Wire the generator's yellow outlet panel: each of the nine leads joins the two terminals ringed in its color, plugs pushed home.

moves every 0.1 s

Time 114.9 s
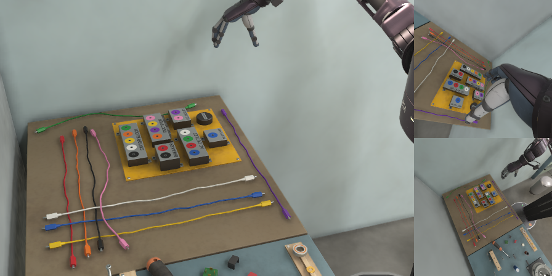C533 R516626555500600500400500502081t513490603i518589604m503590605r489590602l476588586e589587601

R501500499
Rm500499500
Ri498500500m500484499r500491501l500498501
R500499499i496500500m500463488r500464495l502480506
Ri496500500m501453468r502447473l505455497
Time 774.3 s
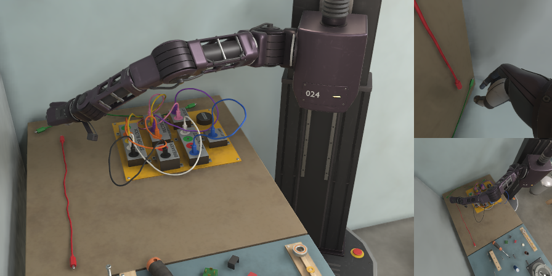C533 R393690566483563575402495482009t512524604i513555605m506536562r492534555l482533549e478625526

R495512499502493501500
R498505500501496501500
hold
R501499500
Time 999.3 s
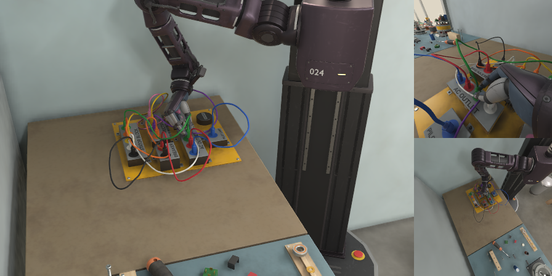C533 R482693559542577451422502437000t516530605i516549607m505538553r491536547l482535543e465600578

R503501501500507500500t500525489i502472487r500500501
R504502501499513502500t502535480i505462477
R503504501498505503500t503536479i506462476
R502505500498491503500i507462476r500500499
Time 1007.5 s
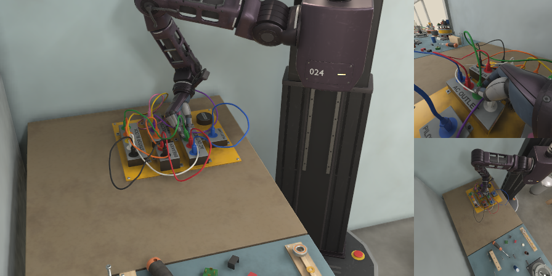C533 R483695559537576447423494437000t521539603i512554608m506538553r492536547l482535543e464604582

hold
R503501499t495523487i508460480
R502499498t495519490i507463483
R502498498t494517492i506466486
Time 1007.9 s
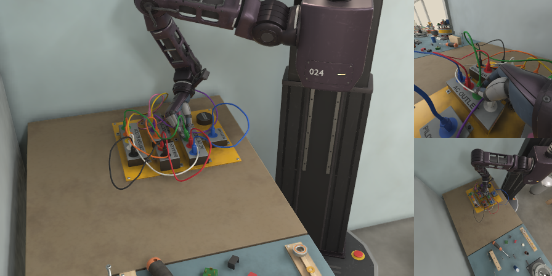C533 R483694559537577448423494437000t521539603i512554608m505538553r492536547l482535543e464604582

R502497498t494515493i506469488
R502496499t494515494i505471489
Rt494515494i505473490
R501496499t495516493
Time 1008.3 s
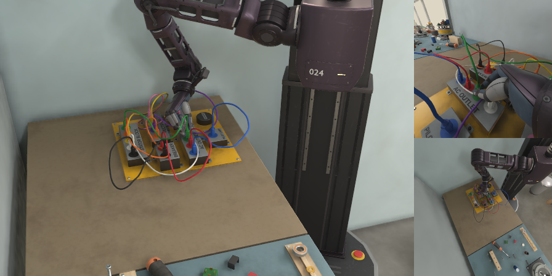C533 R483693559538577448423495437000t519534605i513551607m505538553r492536547l482535543e464603581

R501495499i504475491
R501492499t496517493
R501491500t496515495i504479493
R501489500t495511496i501484495
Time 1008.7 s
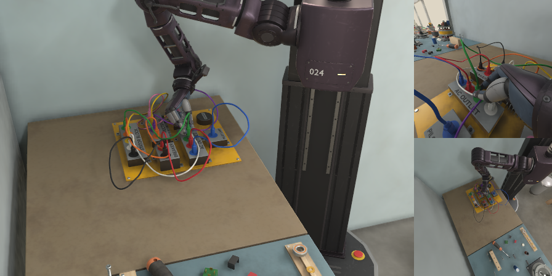C533 R483691559538576448423495437000t518532605i513550607m505537553r492536547l482535543e465600580

R501486499t495510497i502486496r500500501
R501483499m500500501l500500501
R500481499m500500502r500499501
R500482500r500499501
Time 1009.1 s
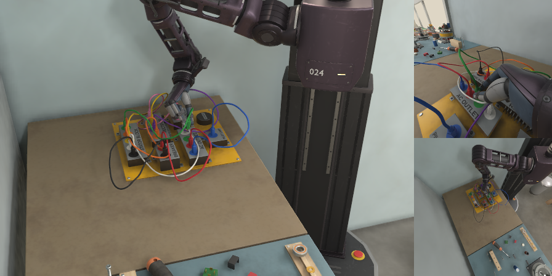C533 R483685559538577448423495437001t516529606i513549607m505537554r492536548l482535544e466595577

R501485499
hold
R501497499
hold
hold
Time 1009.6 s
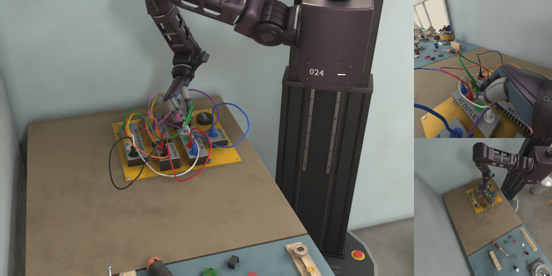C533 R483681559538576448423495437001t516529606i513549607m505537555r492535549l482535544e467591575

R500496499
R498492499
R495485498500499500500e506483493
R493478496501497500500e512473494
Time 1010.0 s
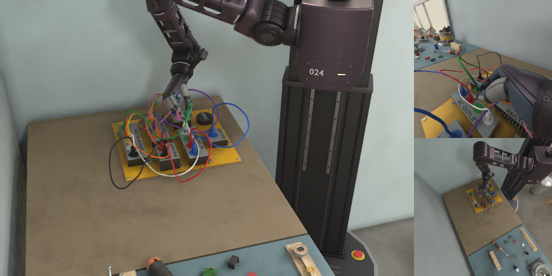C533 R482678558538576448423495436001t515529606i513549607m505537555r492535549l482535544e468589574

R489471495501496501500e518465494
R486468494502496501500e520464489
R479470492503495503500
R472475490505493504500
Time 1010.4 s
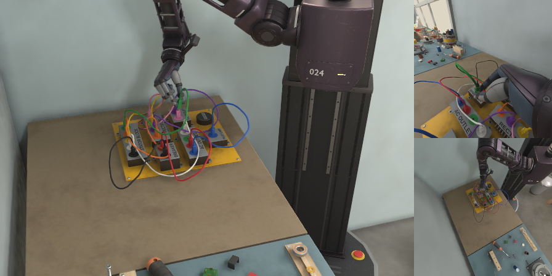C533 R476667557540578452427496432001t515529606i513549607m505537555r492535549l482535544e475575569

R464480487507491507500t499513496
R458484485508489508500
R456486484509489510500t499514496i502485496
R456488485508489511500t500515495i503484495m500500499
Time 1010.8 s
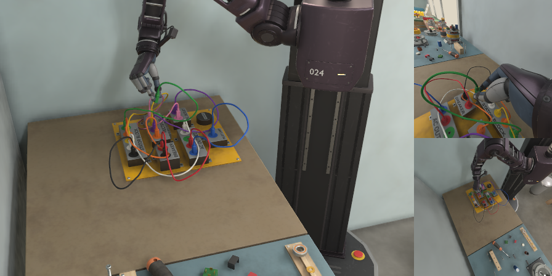C533 R461661552537586466437497422001t515529606i513549607m505537555r492535549l482535544e480570560

R457491484508489512500t500517494i503482494r500501499l500500499
R460495483508489512500t499519494i503482494m500500498
R464500481509490513500t499521492i503481493
R468504480509490515500t500522492i504480493
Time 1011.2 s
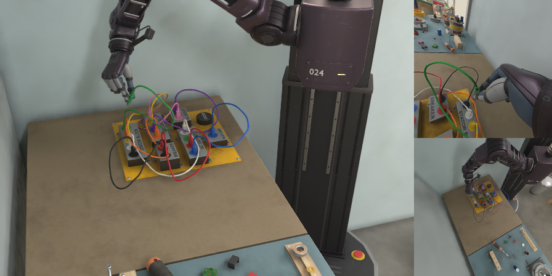C533 R444659546527594481450497413001t516529606i514548607m505537553r492536548l482535543e481571553

R471508479509491516500r499500499
R472510479509491516500i502479492e497514480
R472511480508491516500
R472511480507490516500
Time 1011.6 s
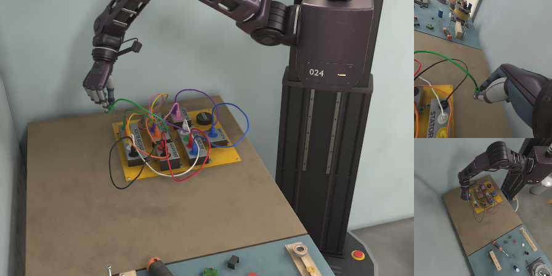C533 R432663539509599495462499407001t516529606i513548607m505537553r491536547l481535543e480575546

R472510480507490517500
R472511480507490517500
R472511480506490517500
R473511480505490517500
